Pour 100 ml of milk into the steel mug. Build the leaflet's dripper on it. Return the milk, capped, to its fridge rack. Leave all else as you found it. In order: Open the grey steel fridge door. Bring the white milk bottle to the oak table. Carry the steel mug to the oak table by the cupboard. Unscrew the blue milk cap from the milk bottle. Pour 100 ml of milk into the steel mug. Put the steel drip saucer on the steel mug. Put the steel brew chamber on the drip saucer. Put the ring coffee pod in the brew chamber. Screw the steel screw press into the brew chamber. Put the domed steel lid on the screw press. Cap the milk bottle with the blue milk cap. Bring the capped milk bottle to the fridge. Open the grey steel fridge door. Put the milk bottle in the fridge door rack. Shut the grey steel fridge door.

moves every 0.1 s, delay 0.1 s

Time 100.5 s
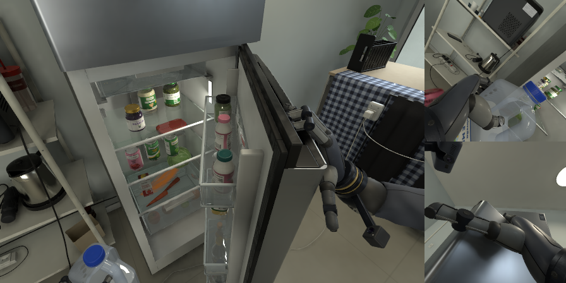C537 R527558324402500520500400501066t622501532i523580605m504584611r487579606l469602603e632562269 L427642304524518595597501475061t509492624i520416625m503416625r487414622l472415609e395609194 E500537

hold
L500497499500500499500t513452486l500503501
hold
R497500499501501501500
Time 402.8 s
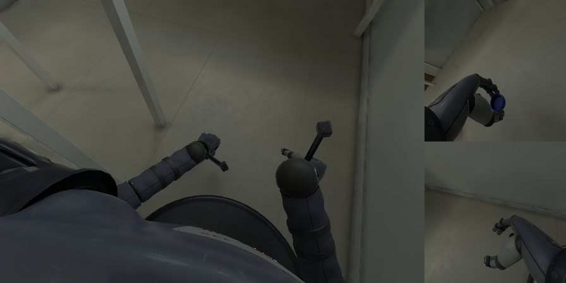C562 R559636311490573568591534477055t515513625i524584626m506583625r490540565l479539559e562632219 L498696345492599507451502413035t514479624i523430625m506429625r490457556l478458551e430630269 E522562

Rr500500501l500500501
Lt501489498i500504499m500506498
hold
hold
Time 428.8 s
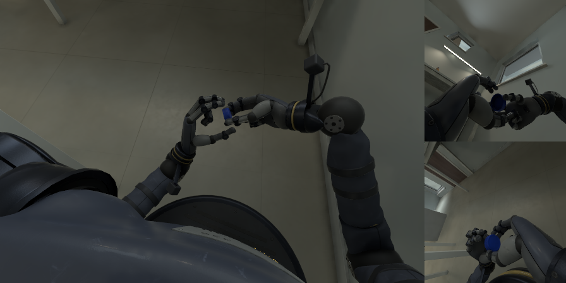C562 R511603322407533486503547588033t515522624i524571625m506570625r490542556l478541551e582623247 L507604322592470523538581455062t516492624i524415626m507414625r490460566l478461560e425626242 E522562

R514496502
R518494502
R524492503
R529489504 L500499500
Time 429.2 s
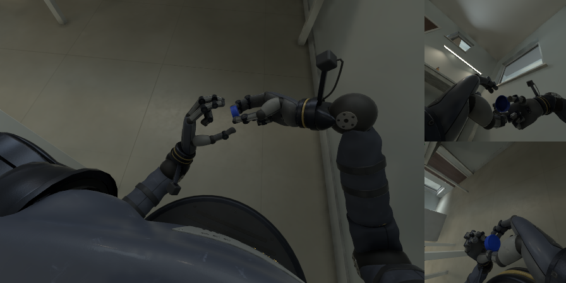C562 R517601323407533486503547588033t515522624i524571625m506570625r490542556l478541551e587621247 L507604322593470523538581455062t516492624i524415626m507414625r490460566l478461560e425626242 E522562

R532488505
R529489504
R518494503
R506498501
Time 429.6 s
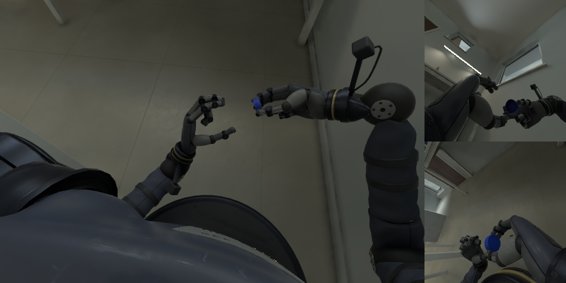C562 R530596325407533486503547588033t515522624i524571625m506570625r490542556l478541551e593617248 L507604322593470523538581455062t516492624i524415626m507414625r490460566l478461560e425626242 E522562

R501500500
hold
hold
R500498500 L500498500
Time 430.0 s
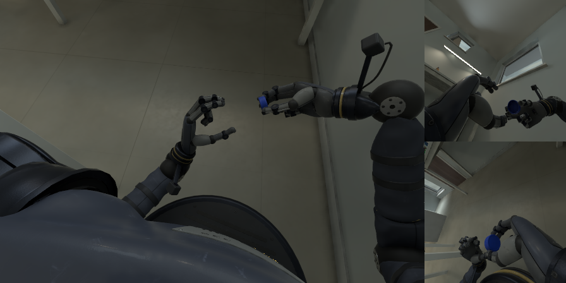C562 R530596325407533486503547588033t515522624i524571625m506570625r490542556l478541551e593617248 L507604322593470523538581455062t516492624i524415626m507414625r490460566l478461560e425626242 E522562

R500495500e499496500 L500495500e499495502
R499492500e499492499 L500492500e499491502
R499489500e499488499 L500489500e500488501
R500486500e500485499 L500486500e500485501
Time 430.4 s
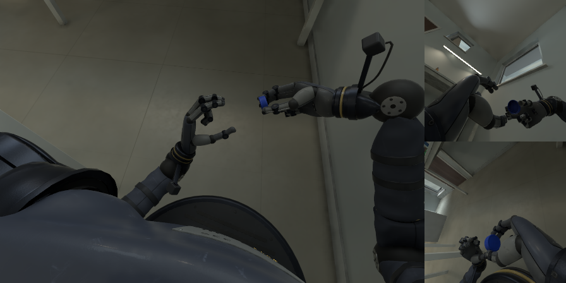C562 R530596325407533486503547588033t515522624i524571625m506570625r490542556l478541551e593617248 L507604322593470523538581455062t516492624i524415626m507414625r490460566l478461560e425625242 E522562

R500482500e500482499 L500482500e500482500
R500480500e500480500 L500479500e500480500
R500477500e500479501 L500477500e500479500
R500474500e501477503 L500474500e499479500
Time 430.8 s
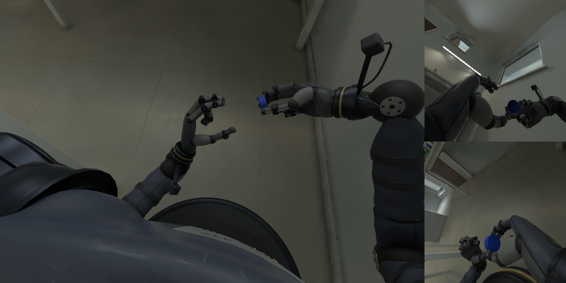C562 R530596325407533486503547588033t515522624i524571625m506570625r490542556l478541551e593616248 L507603322593470523538581455062t516492624i524415626m507414625r490460566l478461560e424625243 E522562

R500475500e501478502 L500476500e500479500
R500478500e500479501 L500478500e500479500
R500479500e500479500 L500479499e500479500
R500479500e500479499 L500479499e500479500
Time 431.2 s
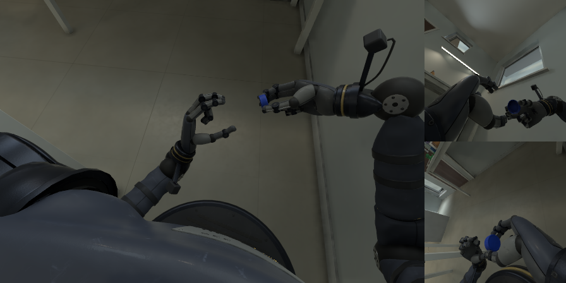C562 R530595325407533486503547588033t515522624i524571625m506570625r490542556l478541551e593616248 L507602322593470523538581455062t516492624i524415626m507414625r490460566l478461560e424625242 E522562

R500478500e500479500 L500478500e500479500
R500479500e500479500 L500479500e501479500
R500479500e500479500 L500479500e501479500
R500479500e500479500 L500479500e500479500
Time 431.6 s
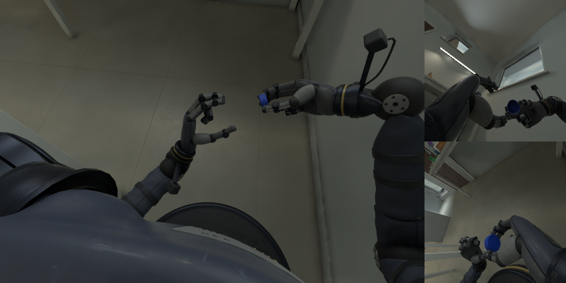C562 R530594325407533486503547588033t515522624i524571625m506570625r490542556l478541551e593616249 L507602322593470523538581455062t516492624i524415626m507414625r490460566l478461560e424625242 E522562

R500479500e500479500 L500479500e500479501
R500480500e500479499 L500480500e500479501
R500479500e500479499 L500479500e500479500
R500479500e500479499 L500479500e500479500
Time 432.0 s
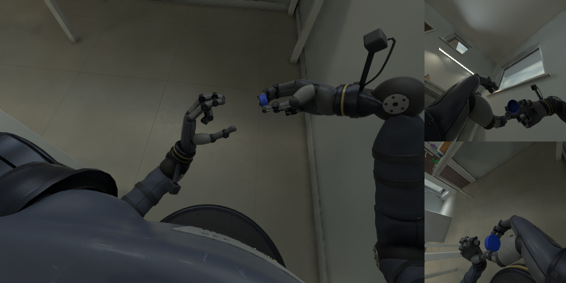C562 R530595325407533486503547588033t515522624i524571625m506570625r490542556l478541551e593616248 L507602322593470523538581455062t516492624i524415626m507414625r490460566l478461560e424625243 E522562

R500478500e500479500 L500478500e500479500
R500479500e500479500 L500478500e500479500
R500479500e500479500 L500479500e500479500
R500480500e500479499 L499480500e500479500
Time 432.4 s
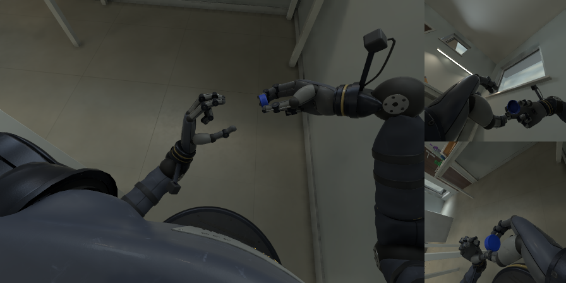C562 R530595325407533486503547588033t515522624i524571625m506570625r490542556l478541551e593616249 L507602322593470523538581455062t516492624i524415626m507414625r490460566l478461560e424625243 E522562

R500478500e500479500 L500479500e500479500
R500479500e500479500 L500479500e500479500
R500479500e500479499 L500479500e501479500
R500479499e500479499 L500478500e500479500
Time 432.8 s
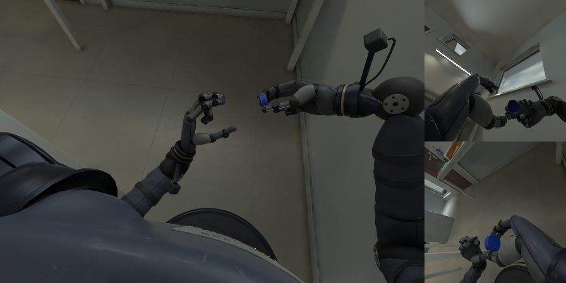C562 R530595325407533486503547588033t515522624i524571625m506570625r490542556l478541551e593616248 L507602322593470523538581455062t516492624i524415626m507414625r490460566l478461560e424625242 E522562

R500479500e500479500 L500479499e500479500
R500478500e500479500 L500479499e500479500
R500479500e500479500 L500480500e501479500
R500479500e500479500 L500479500e501479500
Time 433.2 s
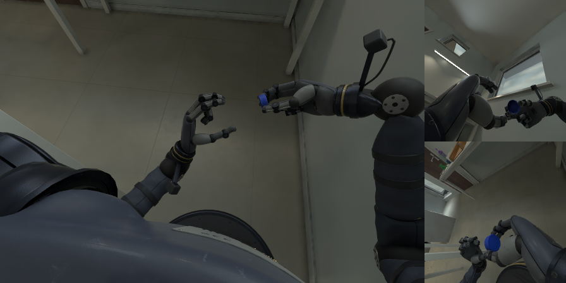C562 R530594325407533486503547588033t515522624i524571625m506570625r490542556l478541551e593616248 L507602322593470523538581455062t516492624i524415626m507414625r490460566l478461560e424625242 E522562

R500479500e500479500 L500478500e500479500
R500478500e500479500 L500478500e500479501
R500479500e500479500 L500479500e500479501
R500480500e500479499 L500480500e500479500
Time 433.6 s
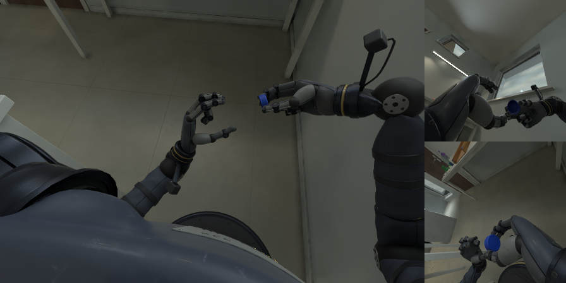C562 R530594325407533486503547588033t515522624i524571625m506570625r490542556l478541551e593616249 L507602322593470523538581455062t516492624i524415626m507414625r490460566l478461560e424625242 E522562

R500479500e500479499 L500479500e500479500
R500479500e500479500 L500479500e500479500
R500479500e500480500 L500479500e500479500
R500479500e500480500 L500479500e500480500
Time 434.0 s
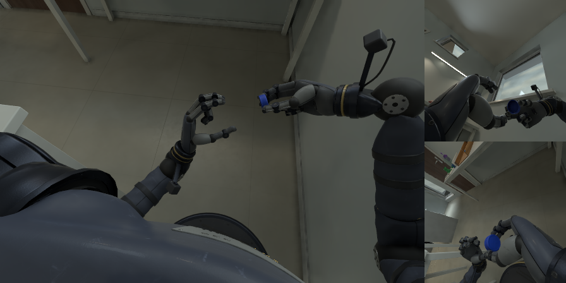C562 R530595325407533486503547588033t515522624i524571625m506570625r490542556l478541551e593616248 L507602322593470523538581455062t516492624i524415626m507414625r490460566l478461560e424625242 E522562

R500480500e500480500 L500480500e500480500
R500480500e500480499 L500480500e500480500
R500481500e500480499 L500481500e501479500
R500482500e499480498 L500482500e501479500
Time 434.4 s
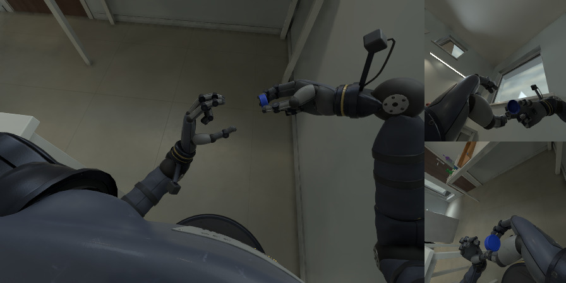C562 R530595325407533486503547588033t515522624i524571625m506570625r490542556l478541551e593616248 L507602322593470523538581455062t516492624i524415626m507414625r490460566l478461560e424625242 E522562

R500485500e499482496 L500485500e501480501
R500489500e499486497 L500488500e501485500
R500492499e500492499 L500492500e500491500
R500495499e500496500 L500495500e500496500
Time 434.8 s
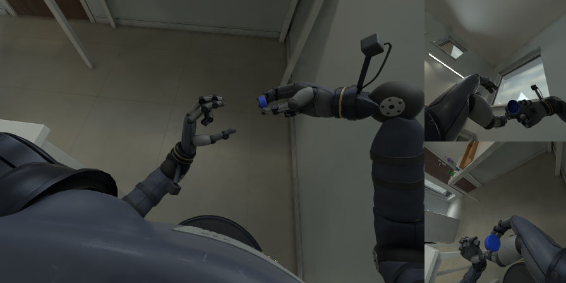C562 R530597325407533486503547588033t515522624i524571625m506570625r490542556l478541551e593617247 L507604322592470523538581455062t516492624i524415626m507414625r490460566l478461560e425626243 E522562

Rt501529491m500486495r500501500l500501500 Le500499500
hold
hold
hold
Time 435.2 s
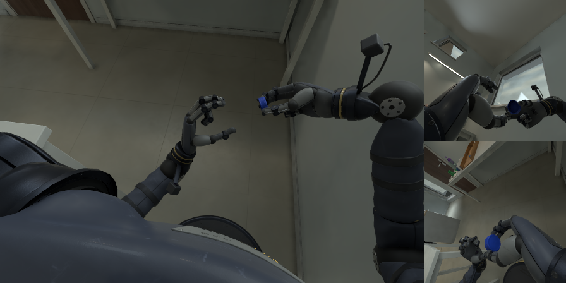C562 R530596325407533486503547588033t514522624i524571625m506571625r490543556l478542551e593618247 L507604322593470523538581455062t516492624i524415626m507414625r490460566l478461560e425626243 E522562

hold
R500498500 L500498500
R500495500e500495500 L500495500e500495500
R500491500e500490500 L500491500e500490500
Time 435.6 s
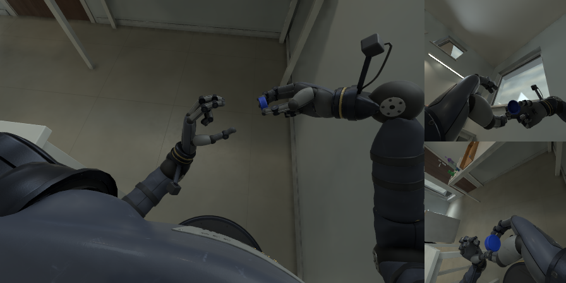C562 R530596325407533486503547588033t514522624i524571625m506571626r490543556l478542551e593617248 L507603322592470523538581455062t516492624i524415626m507414625r490460566l478461560e425626242 E522562

R500487500e500486500 L500487500e500486500
R500483500e500483500 L500484500e500483500
R500479500e500480500 L500480500e500480500
R500476500t504529491e500478501 L500476500e499479500
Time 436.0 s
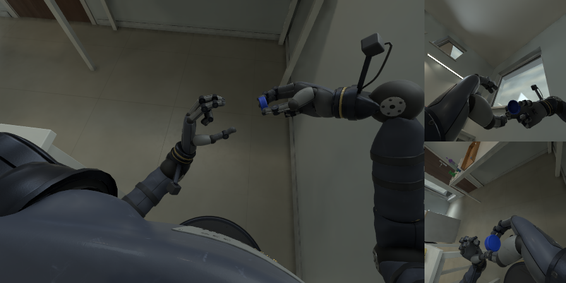C562 R530596325407533486503547588033t514522624i524571625m506571626r490543556l478542551e593616248 L507604322593470523538581455062t516492624i524415626m507414625r490460566l478461560e425625243 E522562

R500473500e501477503 L500473499e499479500
R500476500e501478502 L500476499e499479500
R500478500e500479501 L499478500e500479500
R500479500e500479500 L499479500e500479500
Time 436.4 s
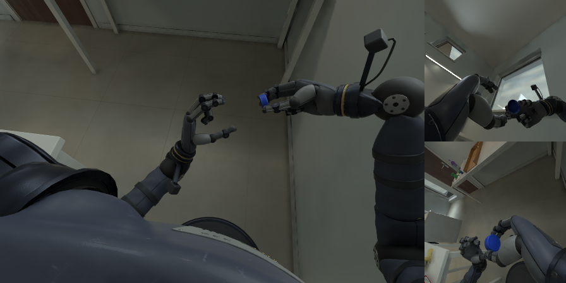C562 R530595325407533486503547588033t515522624i524571625m506570625r490543556l478542551e593616248 L507602322593470523538581455062t516492624i524415626m507414625r490460566l478461560e424625242 E522562

R500478500e500479500 L500478500e501479500
R500479500e500479500 L500478500e501479500
R500480500e500479499 L500479500e501479500
R500479500e500479500 L500479500e500479501
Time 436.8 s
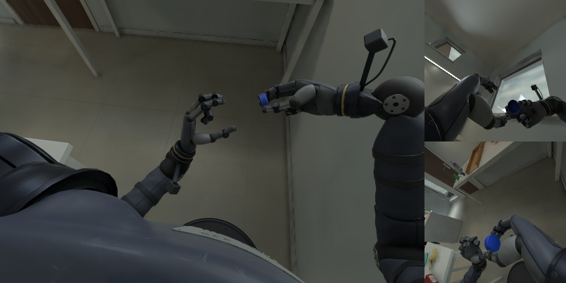C562 R530594325407533486503547588033t515522624i524571625m506570625r490543556l478542551e593616248 L507602322593470523538581455062t516492624i524415626m507414625r490460566l478461560e424625242 E522562

R500480500e500479499 L500480500e500479501
R500478500e500479500 L500479500e500479500
R500479500e500479500 L500479500e500479500
R500478500e500479500 L500478500e500479500
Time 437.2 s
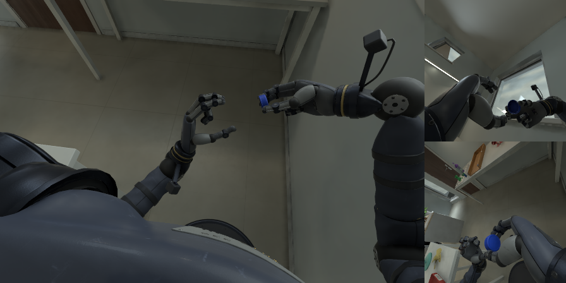C562 R530595325407533486503547588033t515522624i524571625m506570625r490543556l478542551e593616248 L507602322593470523538581455062t516492624i524415626m507414625r490460566l478461560e424625242 E522562

R500479500e500479500 L500479500e500479500
R500480500e500479499 L500480499e500479500
R500479500e500479500 L500479499e500479500
R500479500e500479500 L500479500e500479500
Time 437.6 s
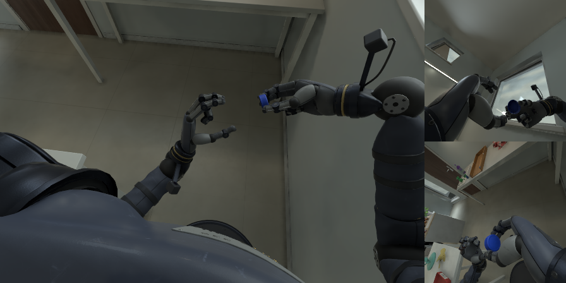C562 R530595325407533486503547588033t515522624i524571625m506570625r490543556l478542551e593616248 L507602322593470523538581455062t516492624i524415626m507414625r490460566l478461560e424625242 E522562

R500478500e500479500 L500478500e500479500
R500478500e500479500 L500478500e500479500
R500478500e500479500 L500478500e500479500
R499479499e500479500 L500479500e500479500
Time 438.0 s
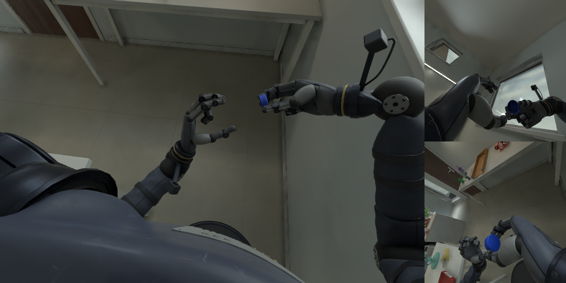C562 R530594325407533486503547588033t515522624i524571625m506570625r490543556l478542551e593616249 L507602322593470523538581455062t516492624i524415626m507414625r490460566l478461560e424625242 E522562

R499479499e500479500 L500479500e500479500
R500480500e500479499 L500480500e501479500
R501480500e500479499 L500480500e501479500
R500480500e500479499 L500480500e500479500
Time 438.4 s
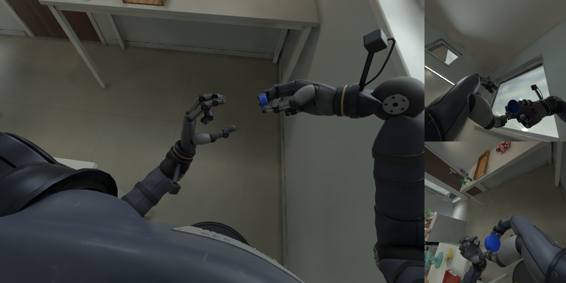C562 R530595325407533486503547588033t515522624i524571625m506570625r490543556l478542551e593616248 L507602322593470523538581455062t516492624i524415626m507414625r490460566l478461560e424625242 E522562

R500478500e500479501 L500478500e500479500
R500479500e500479500 L500478500e500479500
R500479500e500479500 L500479500e500479500
R500481500e500480499 L500482500e500479500
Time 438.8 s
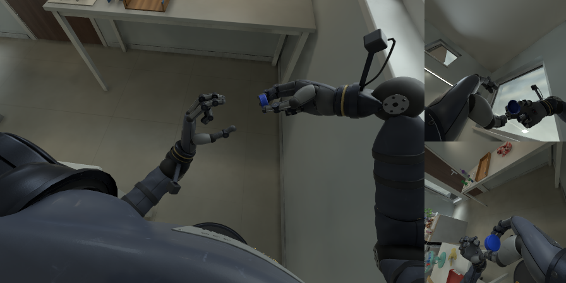C562 R530595325407533486503547588033t515522624i524571625m506570625r490543556l478542551e593616248 L507602322593470523538581455062t516492624i524415626m507414625r490460566l478461560e424625242 E522562

R500484500e499481497 L500485500e501480501
R500489500e499485497 L500488500e501484500
R500493500e499491498 L500492500e501491500
Le500497500
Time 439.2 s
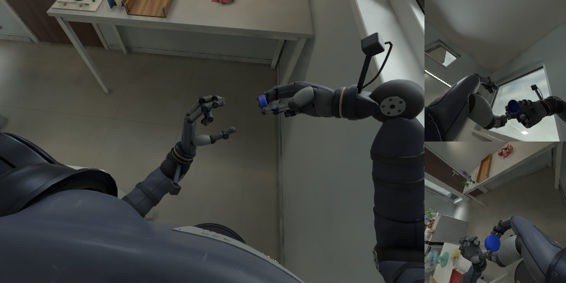C562 R530597325407533486503547588033t515522624i524571625m506570625r490543556l478542551e593617247 L507604322592470523538581455062t516492624i524415626m507414625r490460566l478461560e425626243 E522562

hold
hold
hold
E494494
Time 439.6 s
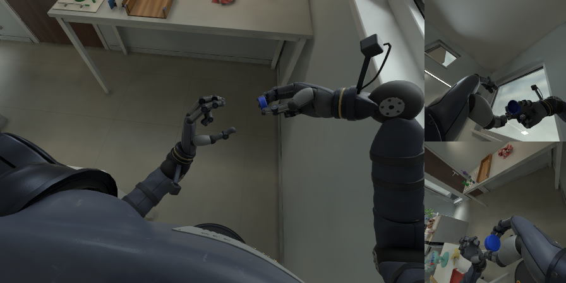C562 R530597325407533486503547588033t515522624i524571625m506570625r490543556l478542551e593618247 L507604322592470523538581455062t516492624i524415626m507414625r490460566l478461560e425626243 E522562

E477474
E456450
E444436
E452445
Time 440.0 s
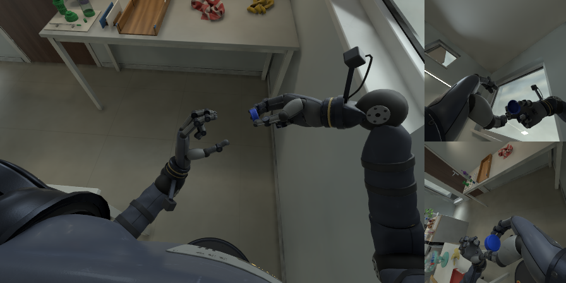C555 R520598326409533476494547588033t515522624i524571625m506570625r490543556l478542551e591619256 L498606321589470533542581459062t516492624i524415626m507414625r490460566l478461560e424628233 E516555

hold
hold
hold
hold
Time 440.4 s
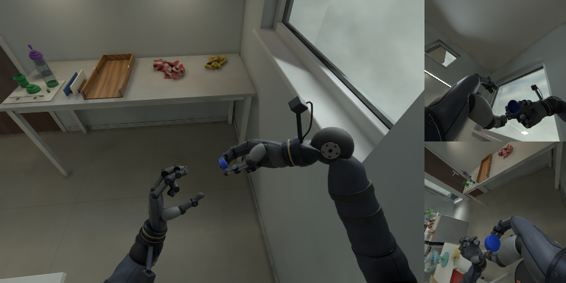C546 R508601326413533464482547586033t515522624i524571625m506570625r490543556l478542551e587622265 L486608318584470544547581465062t516492624i524415626m507414625r490460566l478461560e425631221 E508546

hold
hold
Rt504529491i498483495
hold
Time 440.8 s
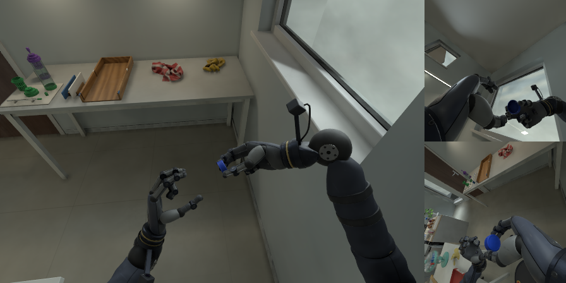C546 R508601326413533464482547586033t515522624i524571625m506570625r490543556l478542551e587622266 L486608318584470545547581465062t516492624i524415626m507414625r490460566l478461560e425631220 E508546

B500500504
B500500510
B500500516
B500500520
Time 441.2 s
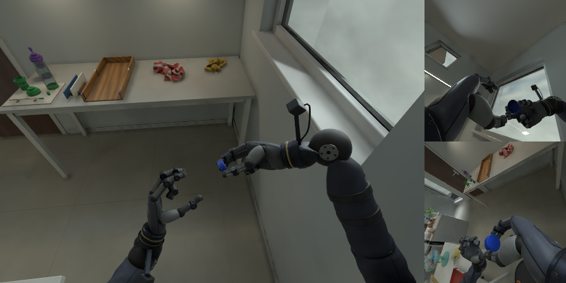C546 R508601326413533464482547586033t516522625i524571625m506570625r490543556l478542551e586622266 L486608318584470545547581465062t516492624i524415626m507414625r490460566l478461560e425631220 E508546

L499500499 B500500525
B500500531
R499499500 B500500536
B500500540
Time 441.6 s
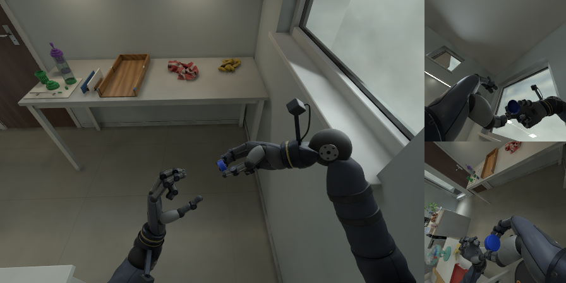C546 R508601326413533464482547586033t516522625i524571625m506570625r490543556l478542551e586622267 L486608317584470545547581465062t516492624i524415626m507414625r490460566l478461560e425631219 E508546

R499500500 L499500500500499500500 B500500544
B500500548
B500500553
B500500557
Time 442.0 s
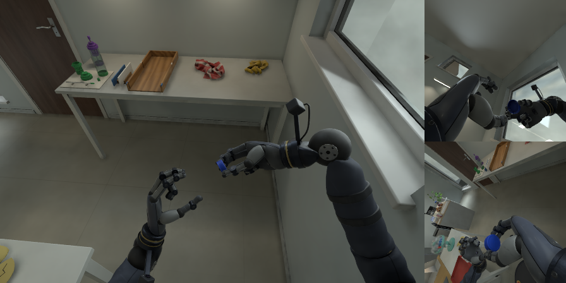C546 R508601326413533464482547586033t516522625i524571625m506570625r490543556l478542551e586622268 L486608317584470545548581465062t516492624i524415626m507414625r490460566l478461560e425631218 E508546

B500500561
B500500564
Rt502529491 B500500568
B500500571
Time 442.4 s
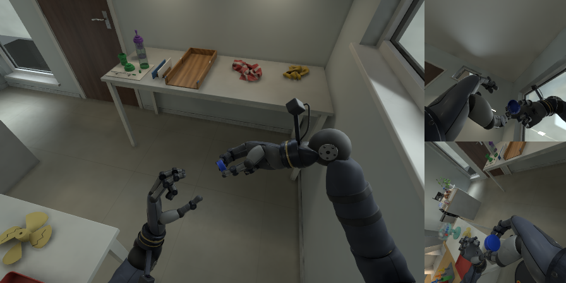C546 R508601326413533464482547586033t516522625i524571625m506570625r490543556l478542551e586622268 L486608317584470545548581465062t516492624i524415626m507414625r490460566l478461560e425631218 E508546

B500500574
B500500576
R499500500 L499500500 B500500579
B500500581
